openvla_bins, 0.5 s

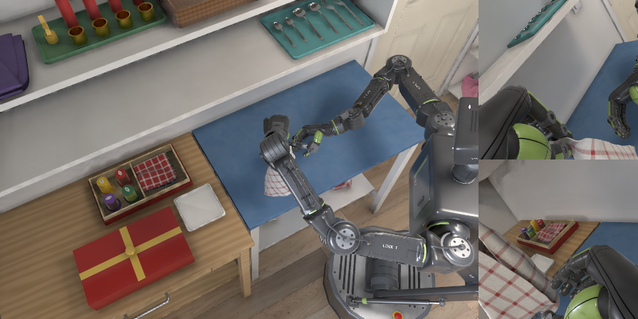R 225 -31 1434, -51 86 -1, -81 -47 34, 26, tips 15 27 124, 21 69 125, 4 68 125, -12 68 122, -28 70 109. L 134 -73 1250, 7 29 95, -11 95 -28, 0, tips 15 -37 126, 23 -49 125, 4 -48 126, -12 -47 122, -28 -49 109. Base. Camera 2206, -4 -54 -84

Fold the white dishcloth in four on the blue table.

114 149 126 128 128 128 69 128 123 128 128 130 128 128 128 129 128 128 128 128 128 128 128 128 128 128 128 128 0 128 128 128 128 128 128 128 128 128 128 128 128 128 128 128 128 128 128
